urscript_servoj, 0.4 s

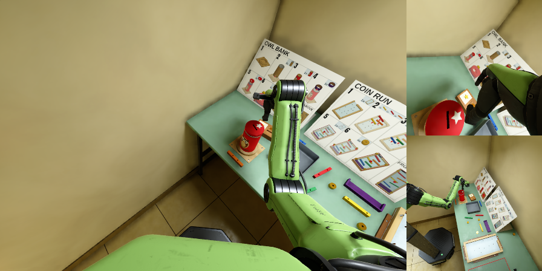R joints 31 5 96 -91 8, 615 -200 193, -2 1 -100, 99 -16 -2, 36, tips 16 13 113, 15 84 120, 6 44 74, -10 40 66. Torso joints 759. Base. Camera 121 6 722, 56 5 -83, 9 -100 0
servoj([0.5337, 0.0893, 1.6708, -1.5857, 0.1423])
rq_move(159)
set_thumb([0.016, 0.013, 0.113])
set_index([0.015, 0.084, 0.120])
set_middle([0.006, 0.044, 0.074])
set_ring([-0.010, 0.040, 0.066])
set_torso([0.759])
set_base([0.000, 0.000, 0.0000])

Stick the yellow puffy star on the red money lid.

servoj([0.6712, 0.1376, 1.2520, -1.3721, 0.2667])
rq_move(208)
set_thumb([0.017, 0.024, 0.106])
set_index([0.017, 0.070, 0.108])
set_ring([-0.010, 0.040, 0.065])
set_base([0.000, 0.000, 0.0002])
